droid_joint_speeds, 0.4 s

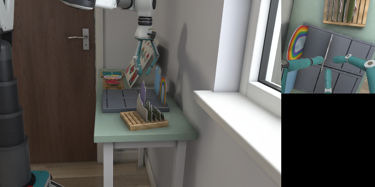R joints 77 18 -88 87 78 -88 -103, 608 4 961, -1 0 -100, -99 15 1, 23, tips 0 -18 199, 16 9 199, -16 9 199. Torso joints 472. Camera 528 -1184 1234, 6 95 -30, 100 -5 3

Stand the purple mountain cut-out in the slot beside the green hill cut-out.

[-0.11, -0.04, -0.06, -0.10, -0.09, 0.12, -0.27, 0.86, 0.000, 0.000, 0.000, 0.000, 0.000, 0.000, 0.000, 0.000, 0.000, 0.000]
